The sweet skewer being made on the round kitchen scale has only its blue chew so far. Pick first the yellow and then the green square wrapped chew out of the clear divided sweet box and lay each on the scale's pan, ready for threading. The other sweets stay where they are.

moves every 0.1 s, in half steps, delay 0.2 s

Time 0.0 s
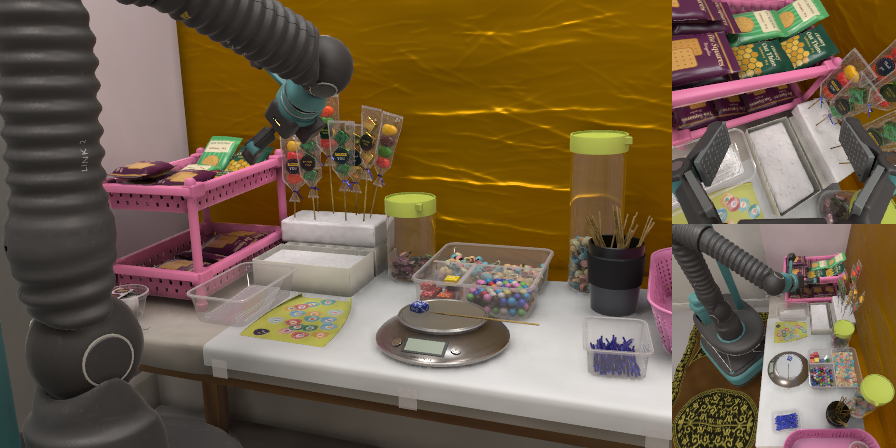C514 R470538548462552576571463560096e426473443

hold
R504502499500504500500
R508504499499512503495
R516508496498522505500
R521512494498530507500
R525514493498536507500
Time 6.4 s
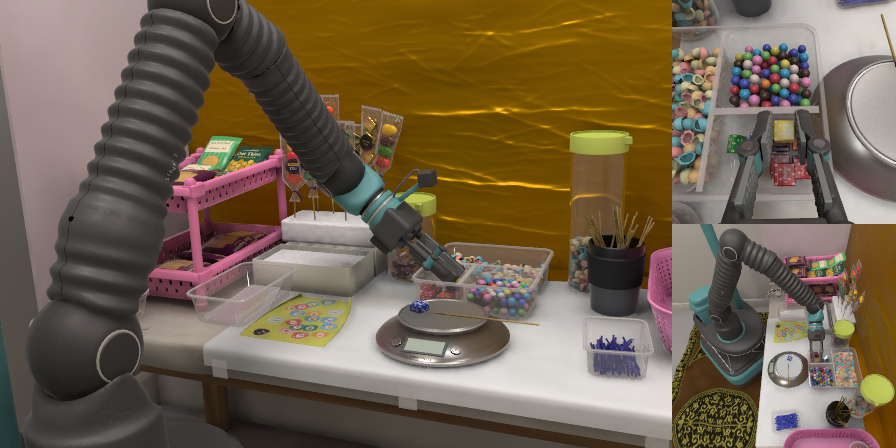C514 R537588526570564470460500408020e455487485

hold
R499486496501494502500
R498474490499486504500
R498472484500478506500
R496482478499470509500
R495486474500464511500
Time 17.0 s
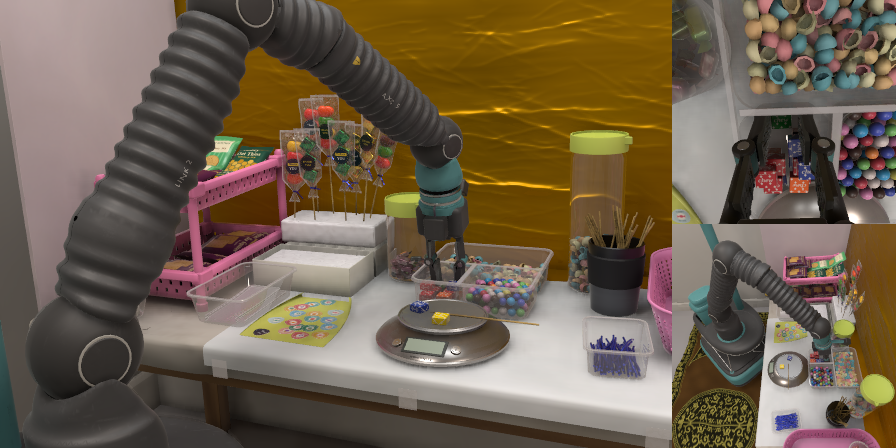C514 R538595539509598519591500459026e468488476

hold
R500500500500500500491
hold
hold
hold
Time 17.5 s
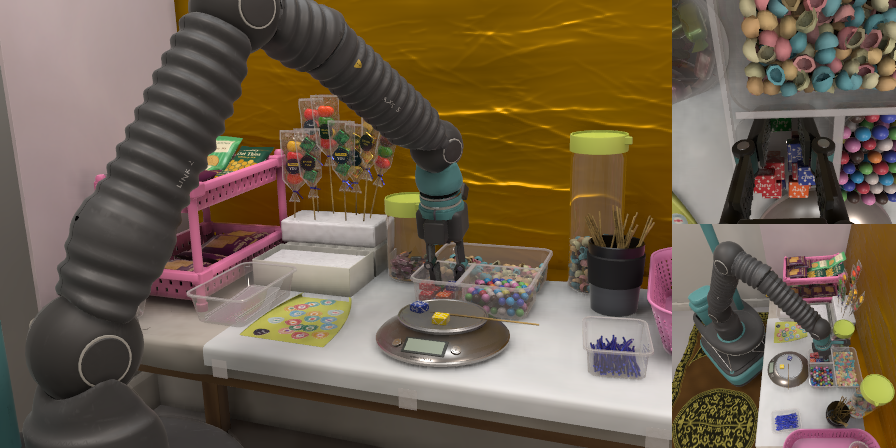C514 R538596539509598519591500459026e468489477

hold
hold
R500498500500500500497
hold
R500500500
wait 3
R500482500
R500462500
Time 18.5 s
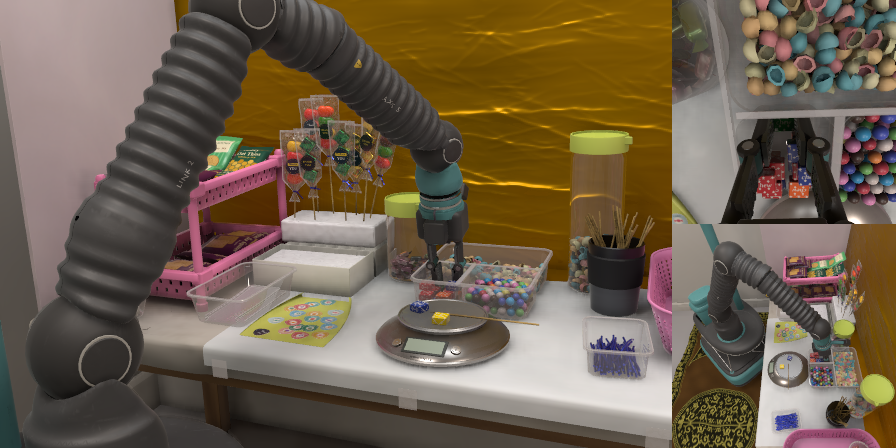C514 R538596539509598519591500459020e468489477

R501446496
R499444485
R499448456502498499500
R499458426
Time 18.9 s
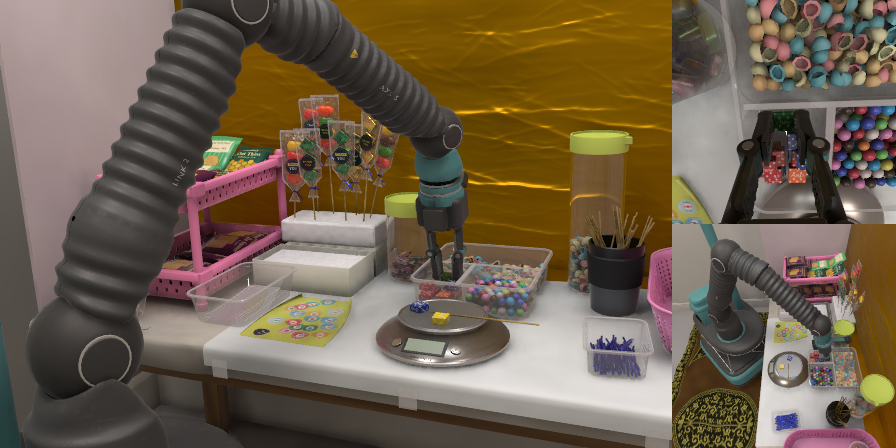C514 R538590539509598519591500459020e466487475

R498472407501498497500
R496486401
R496498400498500501500
R496506401
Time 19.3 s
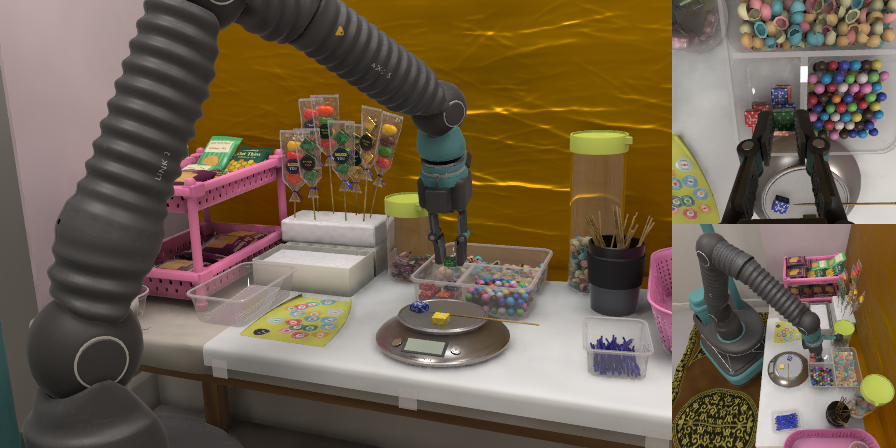C514 R537581525510597520592499460020e460482465

R498510411499502503500
R497508427499502503500
R498506448
R499504467
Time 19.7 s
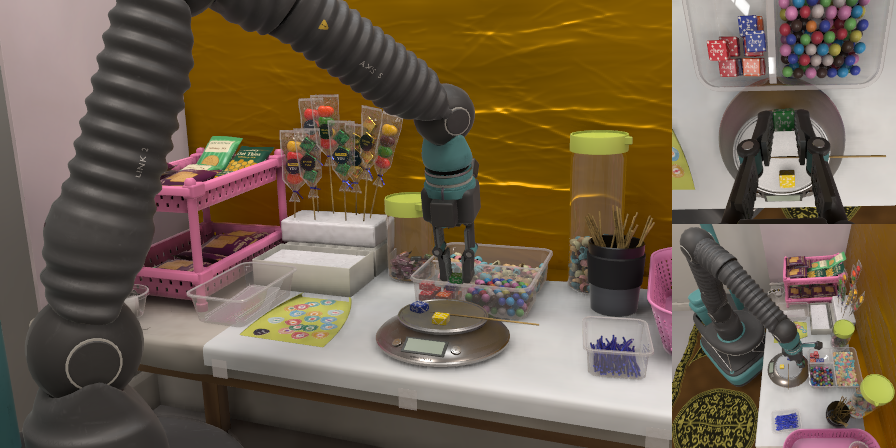C514 R536581505509597520592500460020e455478456

R500502483
hold
hold
hold
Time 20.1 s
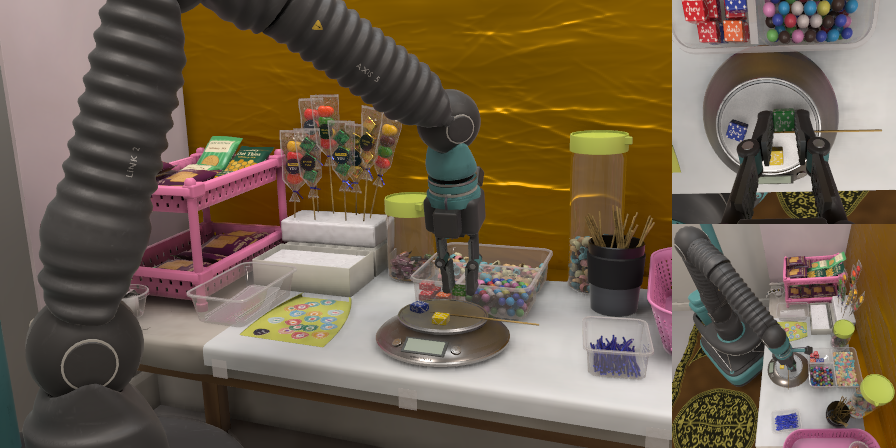C514 R536582497509598520591500459020e454478454

R500516500
R500528500
R500528500
R500518500500500500511
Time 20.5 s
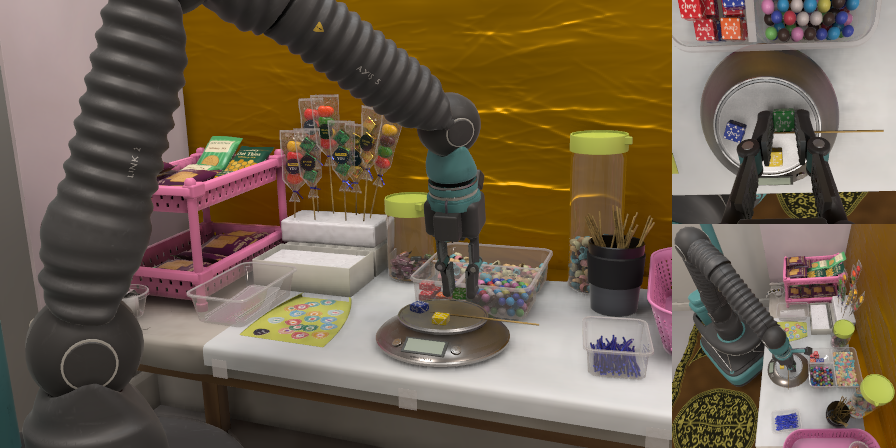C514 R536585497509598519591500459020e454478454

R500510500
R500504500
hold
hold
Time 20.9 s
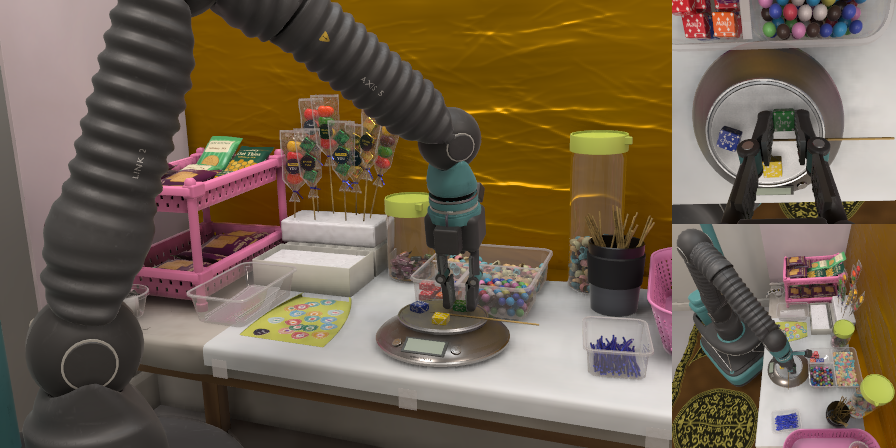C514 R536588497509598519591500459020e456478455

hold
hold
hold
R497478499
R492454496
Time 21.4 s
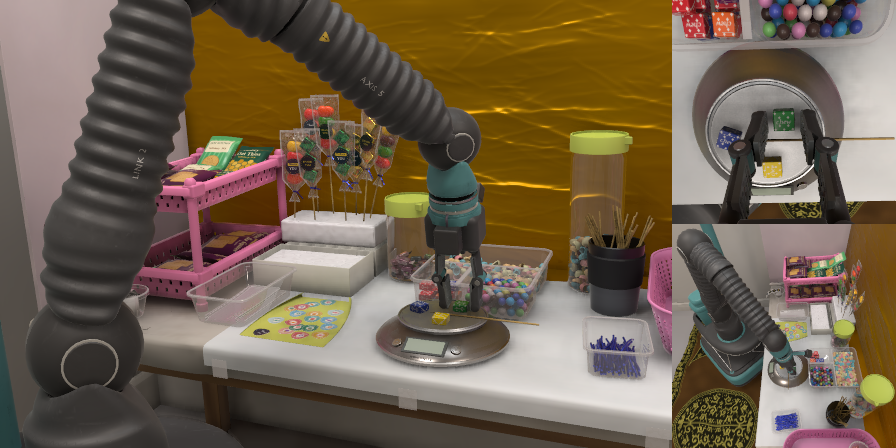C514 R536588497509598519591500459031e456479455

R471434485502502495500
R451426475503502490500
R440428470504502488500
R446440473505500490500
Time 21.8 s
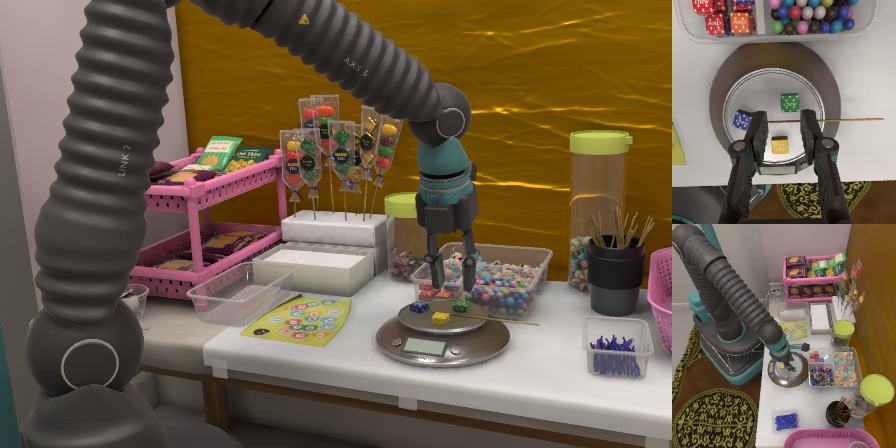C514 R532578495511597520591498459031e450476452

R458456479504500492500
R472472487502500495500
R487488492
R497496497
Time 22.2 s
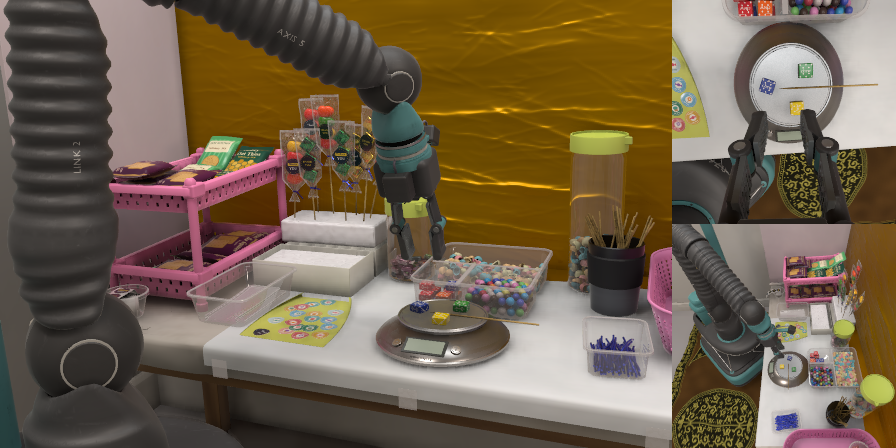C514 R522567490518596523590493458031e430473444

R500500500
hold
hold
hold
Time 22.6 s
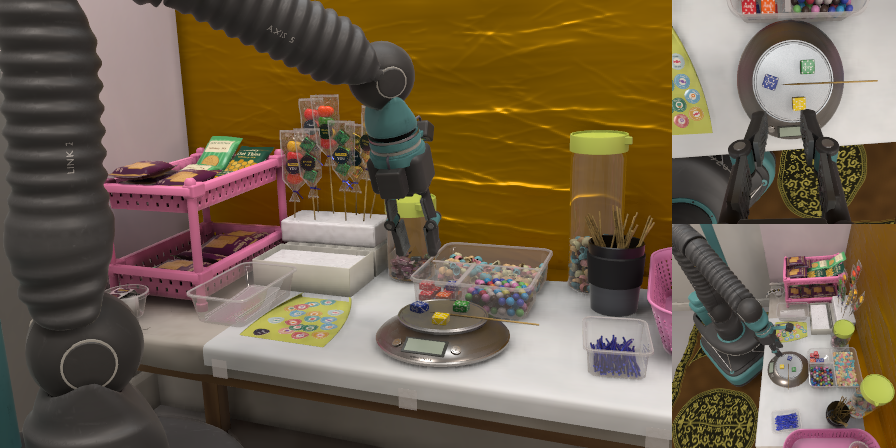C514 R521565489519595523590493458031e427473443

hold
hold
hold
hold
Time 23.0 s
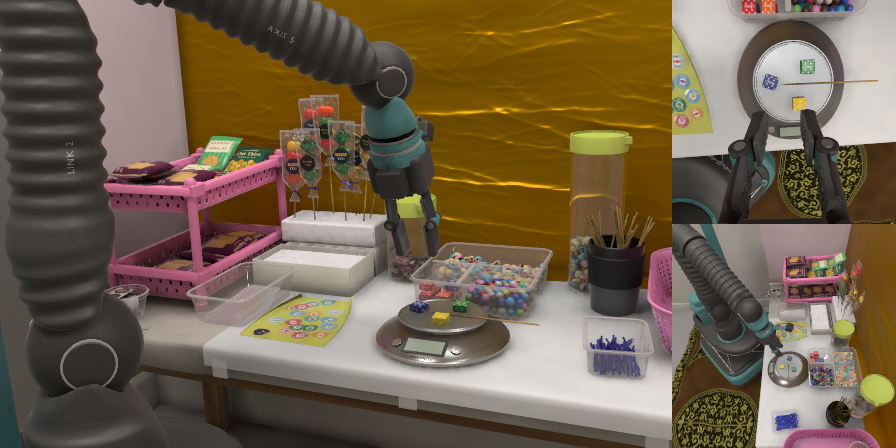C514 R521566489519595523590493458031e427473443

hold
hold
hold
hold
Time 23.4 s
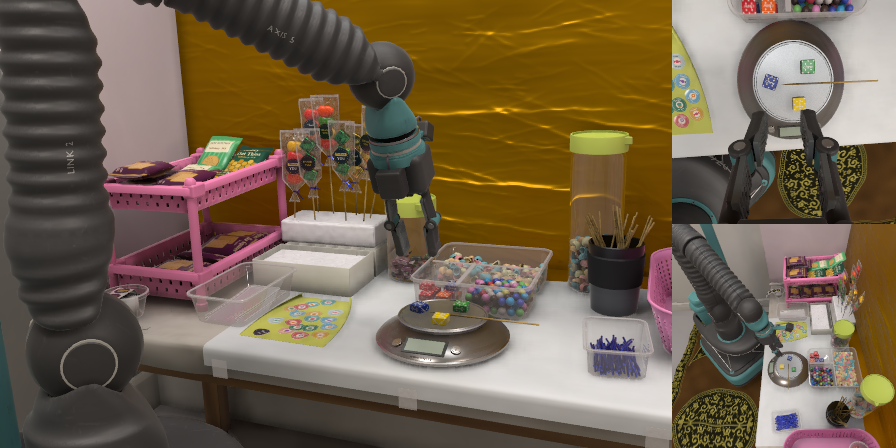C514 R521566489519595523590493458031e427473443

done
